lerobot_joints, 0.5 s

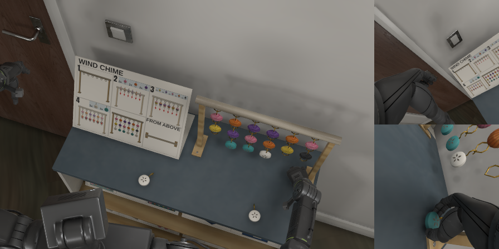R joints 10 66 -24 69 90 -32 -59, 492 -555 776, 17 -30 -94, 87 49 0, 33, tips 13 16 104, 20 62 105, 5 61 105, -8 34 52, -18 33 48. L joints -9 124 33 107 108 -66 36, 478 308 1237, 0 0 -100, -100 0 0, 81, tips 13 10 103, 18 -89 104, 3 -90 105, -11 -90 102, -24 -88 86. Torso joints 722. Base. Camera -169 -264 2455, 44 7 -90, 15 -99 0
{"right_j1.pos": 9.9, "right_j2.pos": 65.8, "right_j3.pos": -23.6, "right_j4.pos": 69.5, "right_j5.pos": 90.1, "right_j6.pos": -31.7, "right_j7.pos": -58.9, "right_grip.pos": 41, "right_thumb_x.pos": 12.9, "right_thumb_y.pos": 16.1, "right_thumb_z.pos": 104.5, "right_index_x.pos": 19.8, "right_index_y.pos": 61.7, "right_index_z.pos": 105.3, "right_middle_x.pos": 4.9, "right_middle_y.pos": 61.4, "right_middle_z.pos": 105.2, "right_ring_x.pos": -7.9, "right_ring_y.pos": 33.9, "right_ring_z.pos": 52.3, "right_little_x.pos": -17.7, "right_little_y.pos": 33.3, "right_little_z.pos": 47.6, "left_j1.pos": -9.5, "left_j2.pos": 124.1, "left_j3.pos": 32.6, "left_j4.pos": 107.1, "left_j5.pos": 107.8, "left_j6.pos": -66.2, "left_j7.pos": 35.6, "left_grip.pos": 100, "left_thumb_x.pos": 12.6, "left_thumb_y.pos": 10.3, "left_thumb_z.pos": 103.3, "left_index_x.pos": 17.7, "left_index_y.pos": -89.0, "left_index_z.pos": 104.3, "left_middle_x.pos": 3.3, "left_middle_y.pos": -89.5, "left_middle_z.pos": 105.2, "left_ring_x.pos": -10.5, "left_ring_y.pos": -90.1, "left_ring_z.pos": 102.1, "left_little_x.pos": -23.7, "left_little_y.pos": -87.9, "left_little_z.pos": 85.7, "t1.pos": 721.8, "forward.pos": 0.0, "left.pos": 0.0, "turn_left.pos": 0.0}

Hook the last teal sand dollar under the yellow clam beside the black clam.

{"right_j1.pos": -11.0, "right_j2.pos": 74.1, "right_j3.pos": -15.7, "right_j4.pos": 86.7, "right_j5.pos": 75.2, "right_j6.pos": -7.9, "right_j7.pos": -36.6, "right_grip.pos": 23, "right_thumb_x.pos": 12.8, "right_thumb_y.pos": 28.0, "right_thumb_z.pos": 102.0, "right_index_x.pos": 19.3, "right_index_y.pos": 55.0, "right_index_z.pos": 104.1, "right_middle_x.pos": 5.0, "right_middle_y.pos": 55.2, "right_middle_z.pos": 103.8, "right_ring_x.pos": -8.8, "right_ring_y.pos": 33.8, "right_ring_z.pos": 48.5, "right_little_x.pos": -17.8, "right_little_y.pos": 34.3, "right_little_z.pos": 44.8, "left_j1.pos": -9.4, "left_j2.pos": 124.1, "left_j3.pos": 32.6, "left_j4.pos": 107.2, "left_j5.pos": 107.8, "left_j6.pos": -66.2, "left_j7.pos": 35.6, "left_grip.pos": 100, "left_thumb_x.pos": 12.6, "left_thumb_y.pos": 10.3, "left_thumb_z.pos": 103.3, "left_index_x.pos": 17.7, "left_index_y.pos": -89.0, "left_index_z.pos": 104.3, "left_middle_x.pos": 3.3, "left_middle_y.pos": -89.5, "left_middle_z.pos": 105.2, "left_ring_x.pos": -10.6, "left_ring_y.pos": -90.1, "left_ring_z.pos": 102.1, "left_little_x.pos": -23.7, "left_little_y.pos": -87.9, "left_little_z.pos": 85.7, "t1.pos": 721.8, "forward.pos": -0.1, "left.pos": 0.0, "turn_left.pos": 0.0}
